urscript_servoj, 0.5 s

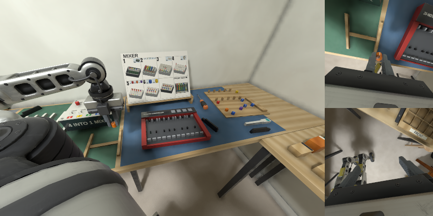R joints 33 101 -12 119 -71 105 -153, 293 -407 247, 0 0 -100, 0 -100 0, 110. L joints 91 114 -82 138 -84 96 76, 217 404 146, 0 0 -100, 79 -61 0, 18. Torso joints 388. Base. Head 40 37. Camera 107 56 455, 61 51 -61, 64 -77 0
servoj([0.5831, 1.7640, -0.2044, 2.0709, -1.2348, 1.8240, -2.6739]) # right
rq_move(0) # right
servoj([1.5852, 1.9856, -1.4372, 2.4001, -1.4665, 1.6775, 1.3303]) # left
rq_move(214) # left
set_torso([0.388])
set_base([0.000, 0.000, 0.0000])
set_head([0.6990, 0.6499])

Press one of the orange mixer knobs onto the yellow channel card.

servoj([0.5810, 1.7622, -0.2011, 2.0705, -1.2355, 1.8259, -2.6730]) # right
servoj([1.5750, 2.0414, -1.4612, 2.0462, -1.5221, 1.6756, 0.9178]) # left
rq_move(255) # left
set_base([0.000, 0.000, 0.0001])
